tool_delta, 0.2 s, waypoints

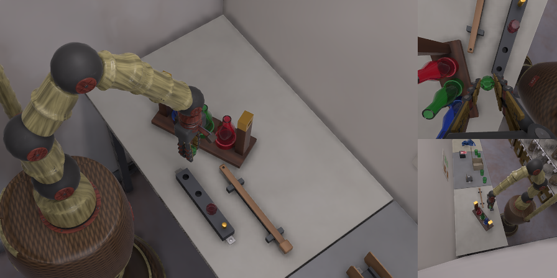R -34 1619 872, 0 100 0, -61 0 -79, 33. Base. Camera 1756, 1 87 49, 100 -1 0

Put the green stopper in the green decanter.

R487459459500500494490 B500500500
